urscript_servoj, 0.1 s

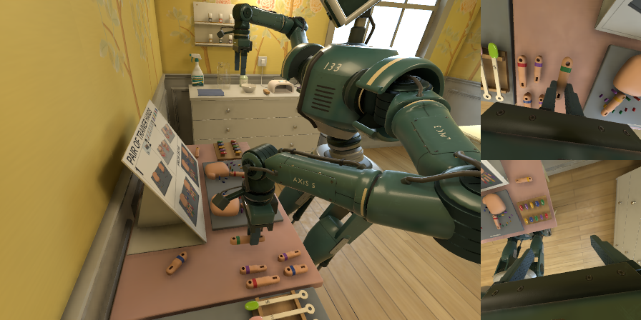R joints 36 119 -14 123 124 -96 22, 260 -404 334, 0 0 -100, 0 -100 0, 110. L joints 76 65 -95 122 76 -78 57, 362 259 58, 0 0 -100, -4 -100 0, 17. Torso joints 391. Base. Camera 495 621 488, -21 -84 -50, -97 22 4
servoj([0.6269, 2.0838, -0.2475, 2.1526, 2.1568, -1.6830, 0.3895]) # right
rq_move(0) # right
servoj([1.3350, 1.1331, -1.6570, 2.1350, 1.3236, -1.3689, 0.9918]) # left
rq_move(216) # left
set_torso([0.391])
set_base([0.000, 0.000, 0.0000])

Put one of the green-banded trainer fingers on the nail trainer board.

servoj([1.3374, 1.0172, -1.6345, 2.2134, 1.3215, -1.4324, 1.1910]) # left
rq_move(255) # left
